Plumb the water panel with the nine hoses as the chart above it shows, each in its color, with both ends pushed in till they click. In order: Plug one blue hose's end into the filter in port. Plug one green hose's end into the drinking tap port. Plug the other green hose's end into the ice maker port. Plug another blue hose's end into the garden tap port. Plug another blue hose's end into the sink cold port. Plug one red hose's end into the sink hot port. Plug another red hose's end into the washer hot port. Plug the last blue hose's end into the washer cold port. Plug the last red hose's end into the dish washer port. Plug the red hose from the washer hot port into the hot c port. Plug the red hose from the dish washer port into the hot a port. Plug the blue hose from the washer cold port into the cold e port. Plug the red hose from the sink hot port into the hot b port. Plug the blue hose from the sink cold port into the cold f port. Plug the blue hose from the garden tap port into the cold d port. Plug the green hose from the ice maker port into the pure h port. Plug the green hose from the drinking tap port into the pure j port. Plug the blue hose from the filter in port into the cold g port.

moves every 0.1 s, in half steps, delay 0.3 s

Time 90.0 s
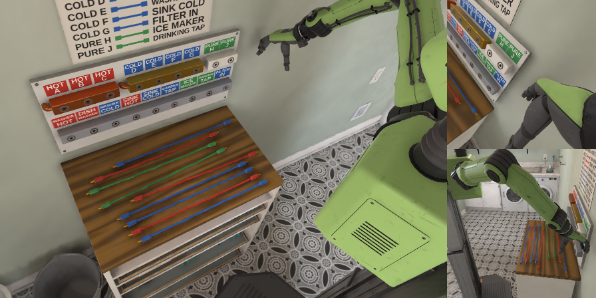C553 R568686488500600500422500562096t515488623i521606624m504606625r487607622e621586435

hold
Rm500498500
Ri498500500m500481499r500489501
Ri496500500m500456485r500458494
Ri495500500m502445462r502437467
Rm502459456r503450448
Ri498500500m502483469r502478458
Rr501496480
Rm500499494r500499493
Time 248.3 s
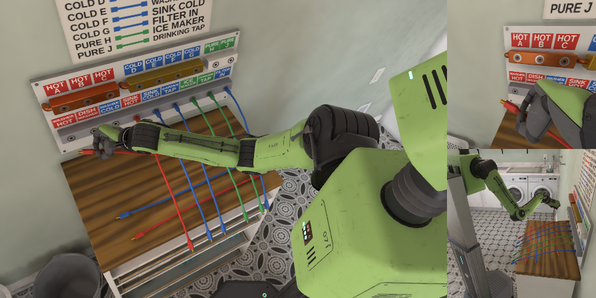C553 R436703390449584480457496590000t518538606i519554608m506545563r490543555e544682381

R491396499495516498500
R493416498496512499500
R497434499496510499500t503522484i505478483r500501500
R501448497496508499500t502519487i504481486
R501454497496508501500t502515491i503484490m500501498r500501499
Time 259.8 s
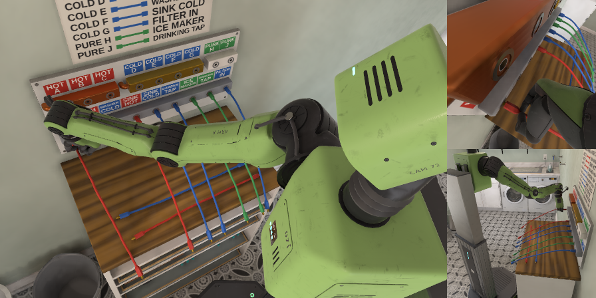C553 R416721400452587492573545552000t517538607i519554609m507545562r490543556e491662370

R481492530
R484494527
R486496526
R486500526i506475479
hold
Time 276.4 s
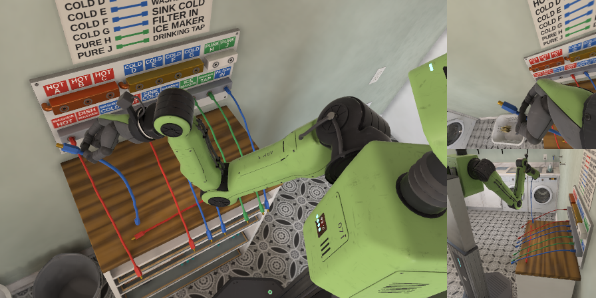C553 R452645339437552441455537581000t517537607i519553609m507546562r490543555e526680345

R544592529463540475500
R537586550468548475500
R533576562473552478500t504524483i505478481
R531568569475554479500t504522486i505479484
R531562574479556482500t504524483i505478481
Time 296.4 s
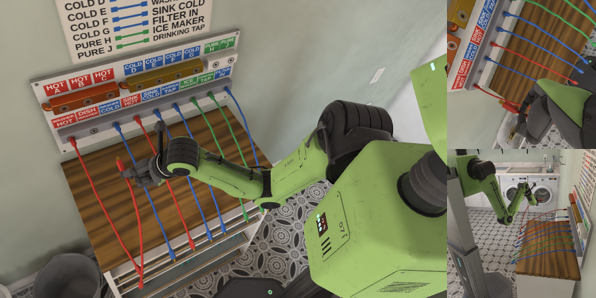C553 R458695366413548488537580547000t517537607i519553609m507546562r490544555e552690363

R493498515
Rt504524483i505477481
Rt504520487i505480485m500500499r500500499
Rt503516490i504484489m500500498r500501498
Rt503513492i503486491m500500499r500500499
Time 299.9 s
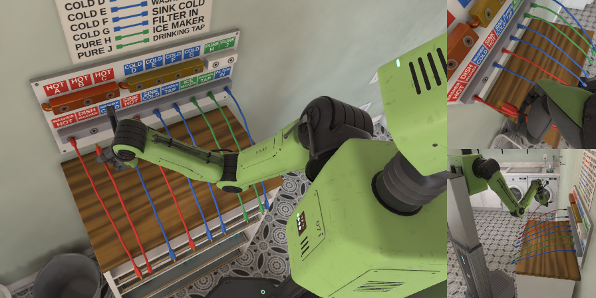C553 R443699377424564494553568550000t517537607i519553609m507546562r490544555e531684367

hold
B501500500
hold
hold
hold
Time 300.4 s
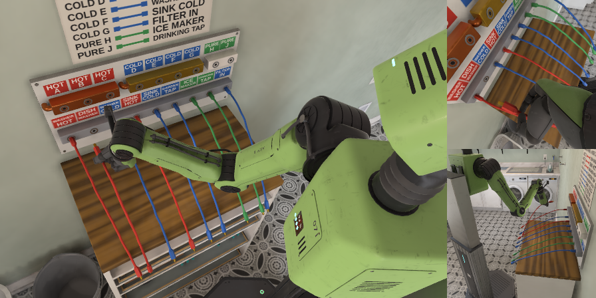C553 R442699377424564494553568550000t517537607i519553609m507546562r490544555e530684367

R488524519502500487500
R476550540502498471500
R472560553502498465500t503515491i504485489
R474560558500498464500t503518489i504483487
R479554561499500467500t504520487i505481485
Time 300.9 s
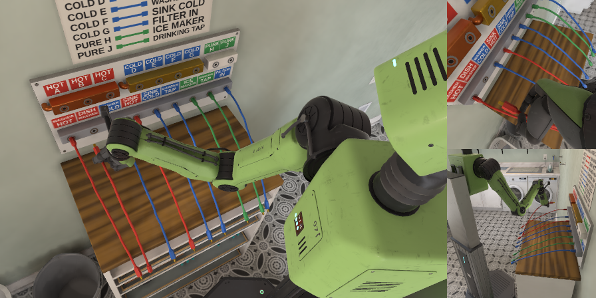C553 R440704381430572494559562551000t517537607i519553609m507546562r490544555e526682368

R484544563498500471500t504522485i505479483
R488532562499500479500t505524483i506477481
R487522558500500487500t505526481i506476479
R485514548
R488506536
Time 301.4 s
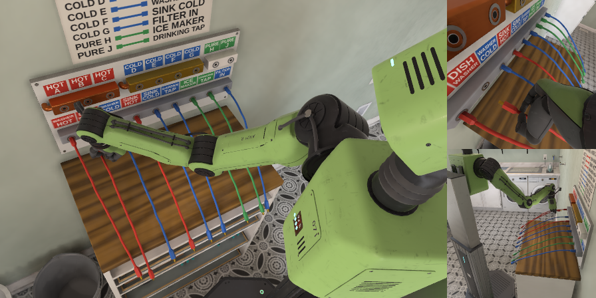C553 R435719397453588493574543551000t517537607i519553609m507546562r490544555e511671372

R493502517
Rt505524483i506477481
Rt504521486i505480484r500500499
Rt503516490i504484488m500500499
Rt502513492i503487491
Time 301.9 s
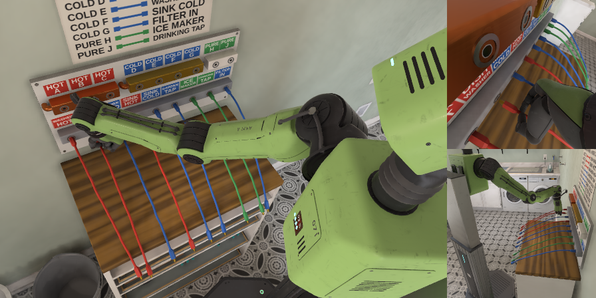C553 R433721404455589493575542552000t517537607i519553609m507546562r490544555e506665375

hold
Rm500500501r500500501
hold
hold
hold
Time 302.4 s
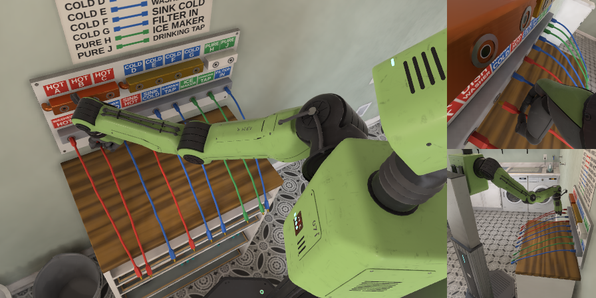C553 R433721404455589493575542552000t517537607i519553609m507546561r490544555e507666375

hold
R504496501
R507494502
R503496503500500500500
R498498505
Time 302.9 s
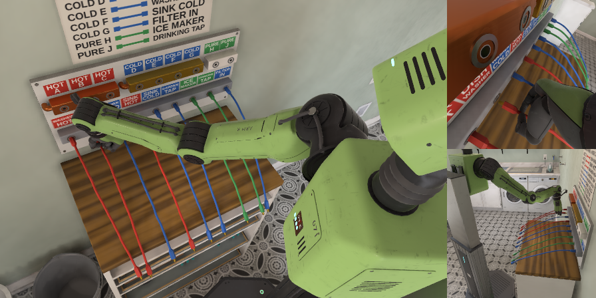C553 R433721404455589493575542552000t517537607i519553609m507545562r490544555e507666375

R496498506
R496498506
R496500506
R496500506
R496498508
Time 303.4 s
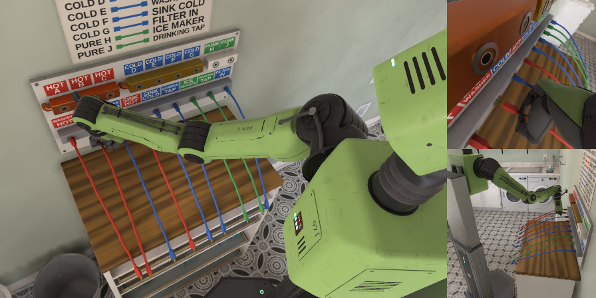C553 R433720406455589494575541552000t517537607i519553609m507546562r490544555e507665376

R495498510
R493498511
R491498512t503515491i504485489
Rt503518489i504483487
Rt504520487i505481485
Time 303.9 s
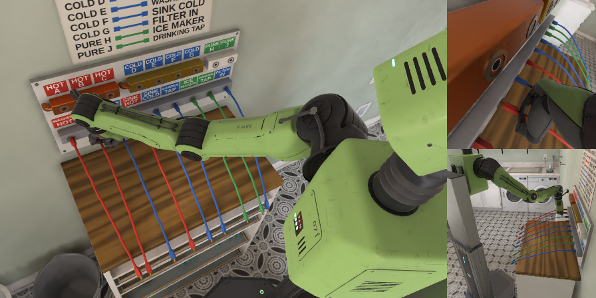C553 R432720408455589493575541552000t517537607i519553609m507546562r490544555e505663376

Rt504522485i505479483
Rt505524483i506477481
Rt505526481i506476479
hold
R492502507
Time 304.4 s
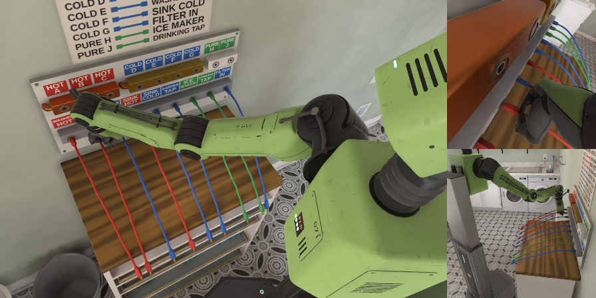C553 R432720408455589493575542552000t517537607i519553609m507546562r490544555e504663376

R488502513499500503500
R484500521
R484500525
R482500528
R481502530499502503500
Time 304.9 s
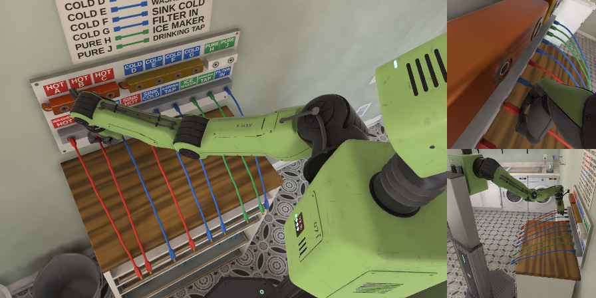C553 R431720409455589493575542552000t517537607i519553609m507546562r490544555e503661376

R486504526
R486496526
R484492525
hold
hold
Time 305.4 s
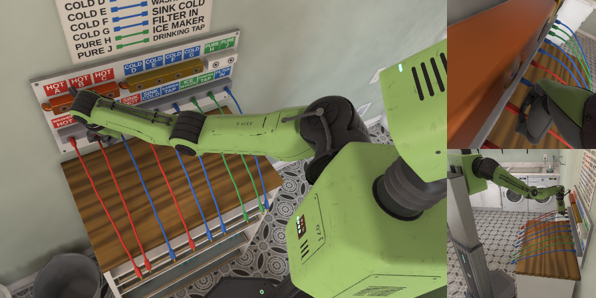C553 R430720410454589493575543551000t517538607i519553609m507546562r490544555e501658377

R495496508501500502500
R502500495r500499500
R502504495500500500500t503519487i504483486m500499503r500498503
Rt502504496i501498495m500497505r500499505
R499498498t501494500i499510498m500499507r500497507
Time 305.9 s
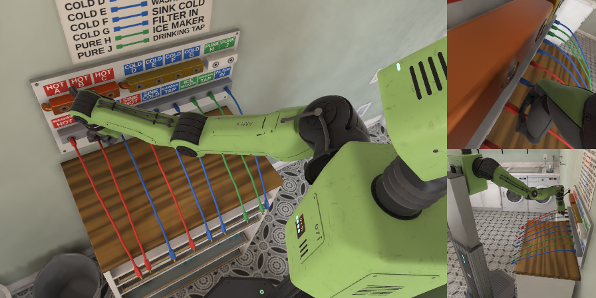C553 R431720409454589494575542551000t517538607i519553609m507546562r490544555e503661377

Rt501491502i499511499m500500509r500498507
R497500499t500491502i498511500r500499505
Rt500496500i499504501r500500503
hold
R501498497t500501499i500498500
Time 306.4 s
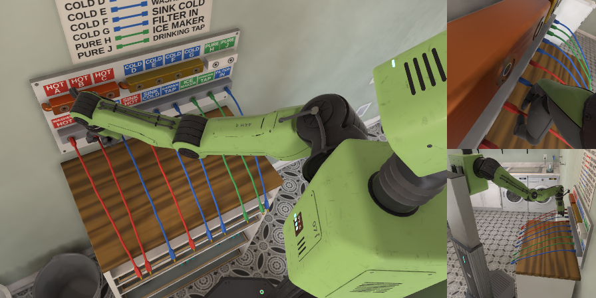C553 R431720409454589494575542551009t517530608i518564608m507544573r490540565e503662376

R506488500502500499500
R512478504504500499500
R517468505504500499500
R520464503503500497500
R522462501503500497500
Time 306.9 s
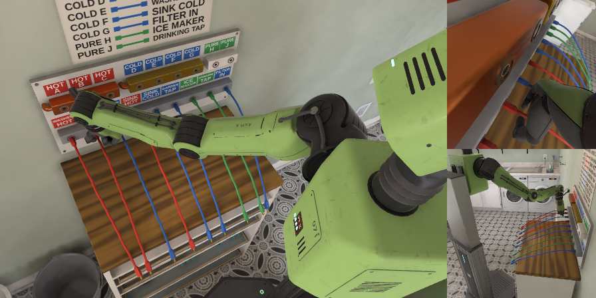C553 R432718409455589494575542551010t517529607i518564608m507544574r490540566e505663377

R518464502503500497500
R511478502
R504492501
R502500499500500500500
hold
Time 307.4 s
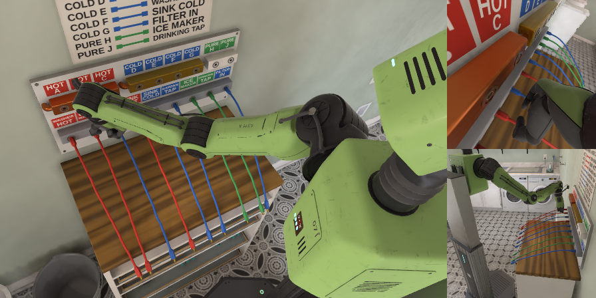C553 R436709410457590497576538553010t517530607i518564608m507544574r490540566e508665379

hold
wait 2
B496500500
B483500501
R502498499 B468500503
B459500503
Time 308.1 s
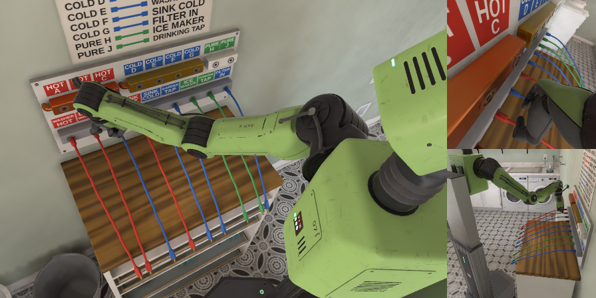C553 R437709410457590497576538553010t517530607i518564608m507544574r490540566e509665379

B459500503
B468500503
B484500502
hold
hold
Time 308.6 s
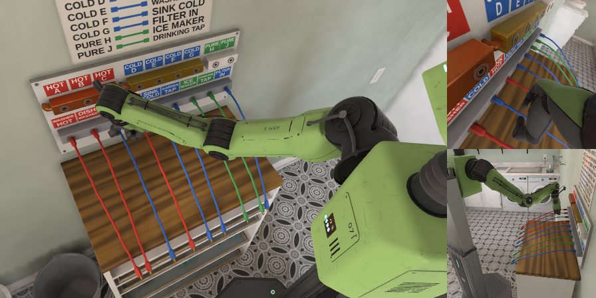C553 R454709409456590497575539553010t517530607i518564608m507544574r490540566e527665379

hold
hold
hold
hold
hold
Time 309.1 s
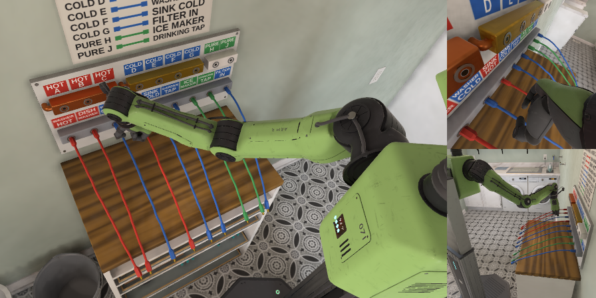C553 R454710408457590497575538554010t517530607i518564608m507544574r490540566e527665379

hold
hold
R504492469497482499500t500498500i500502500
R504490439494464496500
R500506428494448494500
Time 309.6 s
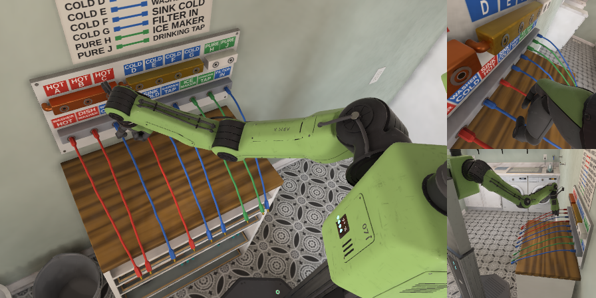C553 R455710408457590497575538553010t517530607i518564608m507544574r490540566e527665379

R496522429494440494500
R496532431494436494500
R500532434494434494500
R501532432494434494500
R503532431494434496500
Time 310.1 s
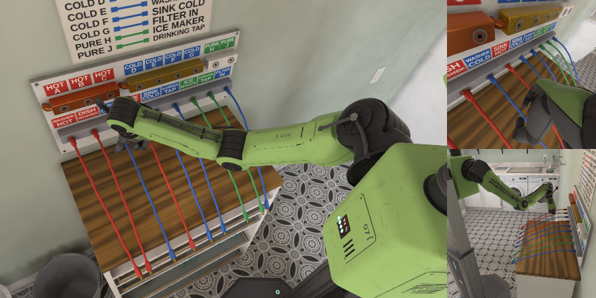C553 R455711392466591476550539578012t517528607i518566608m507544574r490540566e531672373

R505532430497434497500
R507532430497436499500
R507532432497436499500
R509534431498434501500
R511534430499434503500
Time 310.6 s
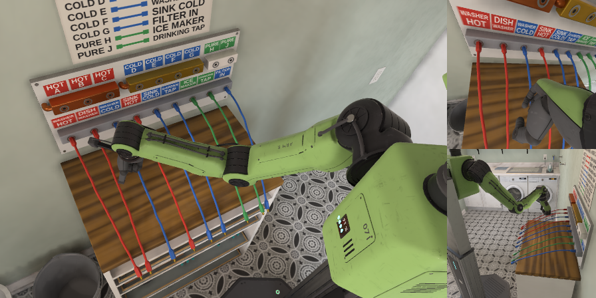C553 R457720374492591459498541591012t517528607i518566608m507544574r490540566e536678365

R515536431501434502500
R517536430501434504500
R520538431501434504500
R522540431502436506500
R522540431503436508500
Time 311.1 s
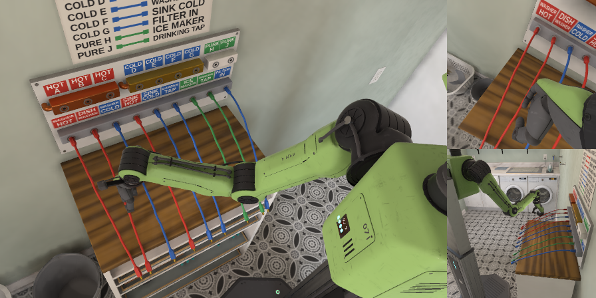C553 R461729356516591461446541573012t517528607i518566608m507544574r490540566e542683356

R524542430503434509500
R526542431506436511500
R528542430507436512500
R527542433507438514500
R522544443510440522500
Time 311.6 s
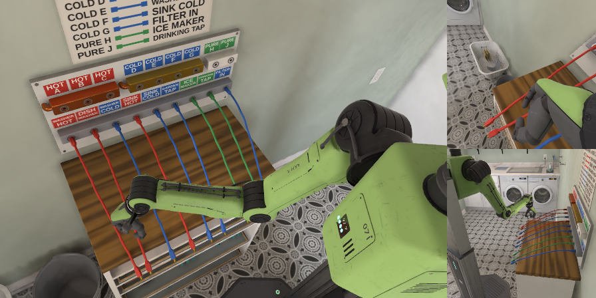C553 R468740339529593478411535530012t517528607i518566608m507544574r490540566e550688345

R513544455513444529500
R506540470517450536500
R499534485522456543500
R497528499525460546500
R498520505527468546500
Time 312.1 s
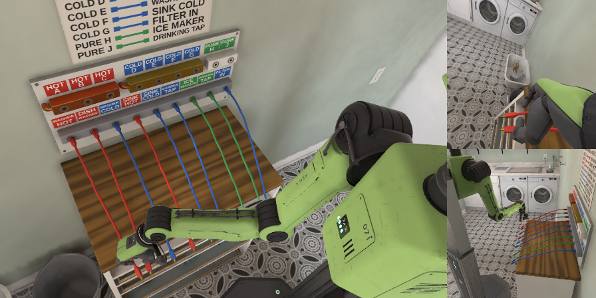C553 R472752325516599502403516480012t517528607i518566608m507544574r490540566e561691336

R498512505517482530500
R499504503506494511500
hold
hold
R493520511500504511500
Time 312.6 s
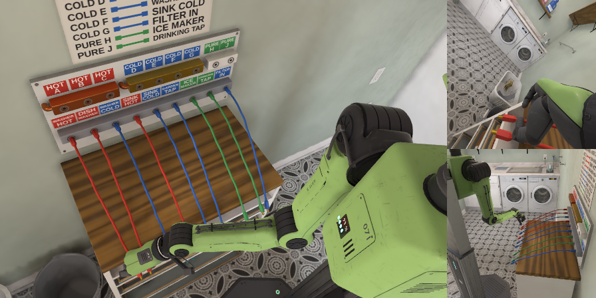C553 R470757326479596521411491454012t517528607i518566608m507544574r490540566e570693335

R486538520501506521500
R482540521502504516500
R483530517
R487520511
R492512507500500500500
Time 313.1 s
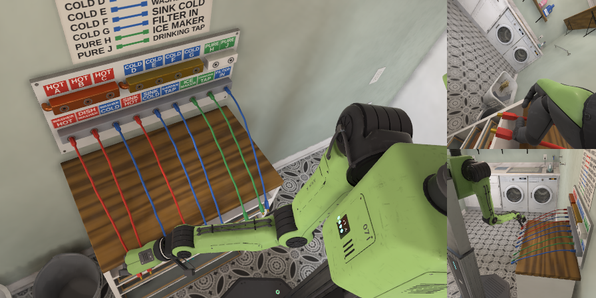C553 R468763328472593522411483457012t517528607i518566608m507544574r490540566e568693337

R497506503500500500500
Rm499500501
Rt500499500
Rt500504500i500496500
Rt500505500i500495500m500500501
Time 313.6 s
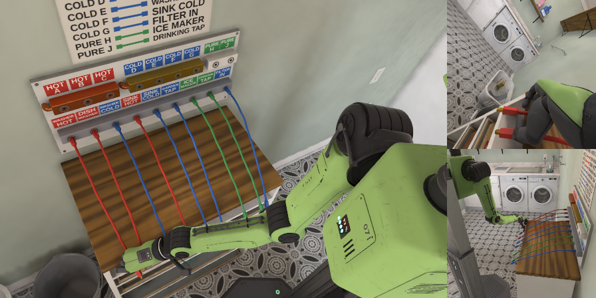C553 R466766330470593523411482457012t517528607i518566608m507544573r490540566e565692339

Ri500495500
Ri501495500
Ri501495500
Rt500502500i500495500
Rt500503500i500494500
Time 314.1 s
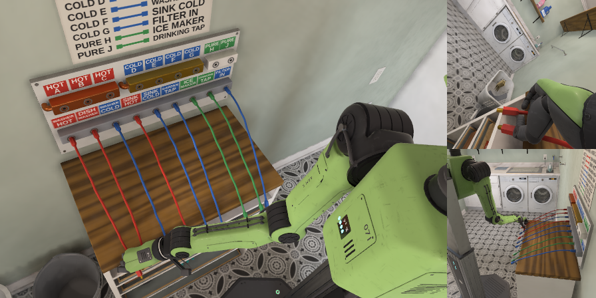C553 R466766331470593523411482457006t517532607i518562608m506544573r490540566e565692339

Rt500504500i501495500
Rt500504500i501494499
Rt500504499i501494498
Rt500504499i500498499
Rt501509495i502490494m500500499r500500499
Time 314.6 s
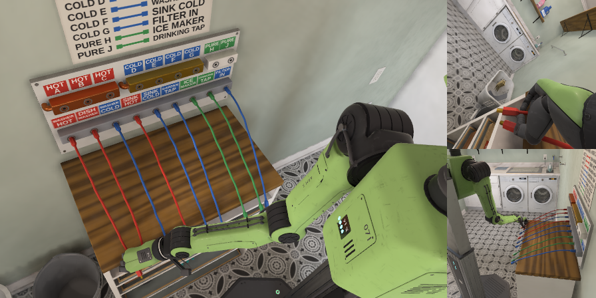C553 R466766331470593523411482457000t518534607i519555609m506544574r490540566e565692339

Rt502518488i504482486m500500497r500500497
Rt503525482i505476480
R498502501m500500497r500500497
R498494501497502497500t503524483m500500497r500500497
R498484501495504493500m500500497
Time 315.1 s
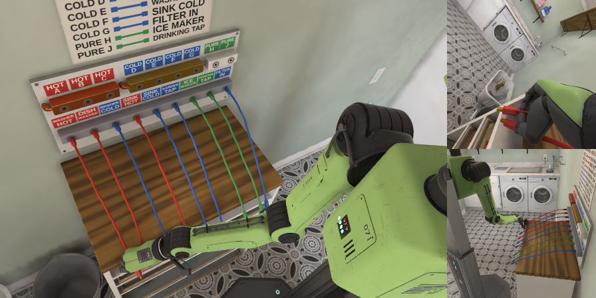C553 R466766331470593523411482457000t518536606i519553608m506544572r490540564e565692339

R498474501495506491500m500500497r500500497
R498464501492506490500m500500497
R498460501491508488500m500500497r500501497
R498460501491508488500m500500497
R499472503495506491500m500500497r500501498
